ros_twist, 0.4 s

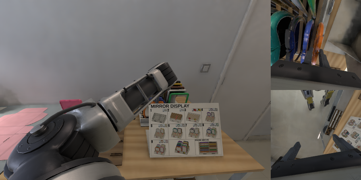R 324 -109 405, 0 0 -100, 0 100 0, 110. L 551 457 201, 0 0 -100, -53 -85 0, 21. Base. Head 55 25. Camera 93 76 563, 52 74 -42, 82 -57 0

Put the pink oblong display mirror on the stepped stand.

right_twist: {linear: {x: 0.000, y: 0.000, z: 0.000}, angular: {x: 0.00, y: 0.00, z: 0.00}}
right_gripper: {position: 0.110}
left_twist: {linear: {x: -0.037, y: 0.023, z: 0.114}, angular: {x: 0.00, y: -0.01, z: 0.14}}
left_gripper: {position: 0.026}
cmd_vel: {linear: {x: 0.000, y: 0.000}, angular: {z: 0.000}}
head: {pan: 0.00, tilt: 0.00}
